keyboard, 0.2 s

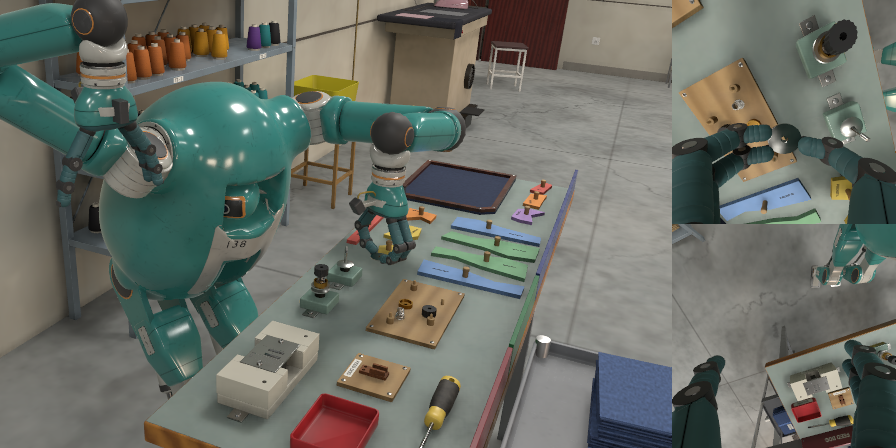R -307 369 981, 0 100 0, 65 0 76, 126, tips 0 -75 146, 12 74 147, -12 74 147. L 115 556 1175, 0 100 -1, -63 1 78, 24, tips 0 22 130, 12 -19 130, -12 -17 130. Base. Camera 1495, 2 39 92, 100 -6 0

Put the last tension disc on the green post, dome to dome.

L> a23 r1 w34 q8 x15 thumb 0 0 1
